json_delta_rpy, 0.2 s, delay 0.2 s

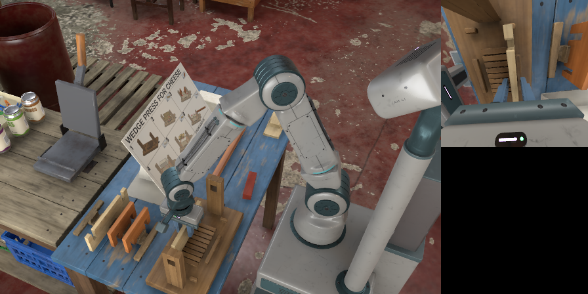R 401 198 875, 0 -6 -100, 100 3 0, 26. Base. Camera 24 761 1888, 30 -64 -71, -91 -42 0

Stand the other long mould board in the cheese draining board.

{"arm": {"position": {"x": 0.1, "y": 0.1, "z": 11.8}}}
